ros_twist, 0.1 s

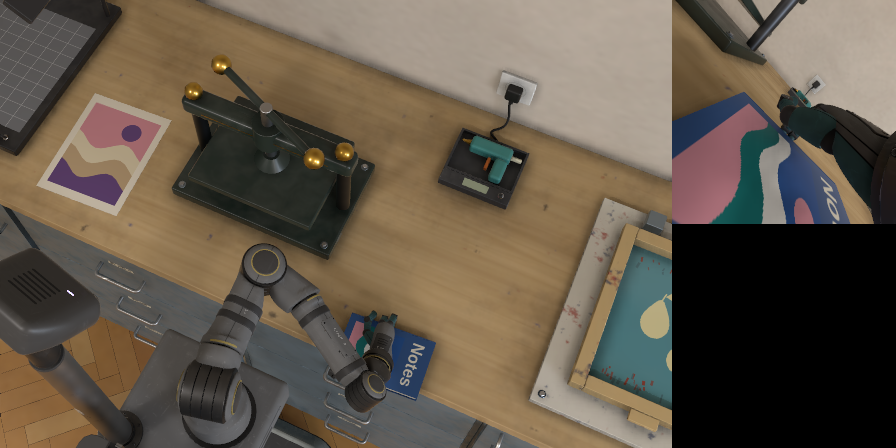R 364 -232 867, 38 3 -93, 92 7 38, 0, tips 44 74 61, 19 62 106, 4 62 106. Camera -242 -388 2645, 40 18 -90, 42 -91 1

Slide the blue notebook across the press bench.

twist: {linear: {x: -0.011, y: -0.001, z: 0.106}, angular: {x: 0.05, y: -0.36, z: 0.00}}
gripper: {position: 0.001}
thumb: {thumb_x: 0.000, thumb_y: 0.000, thumb_z: 0.000}
index: {index_x: -0.008, index_y: -0.009, index_z: -0.007}
middle: {middle_x: 0.003, middle_y: -0.005, middle_z: -0.013}
